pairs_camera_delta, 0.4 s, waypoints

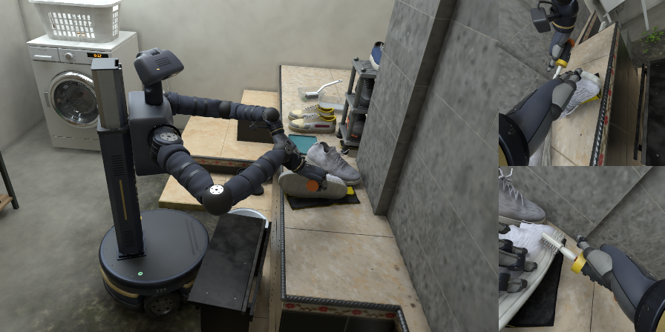R 252 92 1396, 17 83 53, 98 -13 -11, 0, tips 65 96 78, 21 45 90, 5 40 85, -11 39 80, -29 45 71. L 140 3 1544, 5 92 39, -51 -31 80, 30, tips 55 -104 75, 26 -144 97, 4 -154 102, -18 -142 101, -40 -123 85. Base. Camera 1564, 6 -85 -53

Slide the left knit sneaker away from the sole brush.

R: position x=+39 y=+12 z=+12 rotation rx=-1.8 ry=+5.6 rz=+0.8 thumb thumb_x=-1 thumb_y=-1 thumb_z=+2 index index_x=+0 index_y=-2 index_z=-5 middle middle_x=+0 middle_y=+0 middle_z=-5 ring ring_x=+0 ring_y=+0 ring_z=-4 little little_x=+0 little_y=+0 little_z=-2 | L: position x=+2 y=+6 z=+7 rotation rx=+2.0 ry=-1.4 rz=+1.2 grip=-15 thumb thumb_x=+1 thumb_y=+0 thumb_z=+0 index index_x=+0 index_y=+0 index_z=+0 middle middle_x=-4 middle_y=+12 middle_z=+11 ring ring_x=+0 ring_y=-3 ring_z=-4 little little_x=+0 little_y=+0 little_z=+0 | base forward=+0 left=+0 turn_left=+0.0
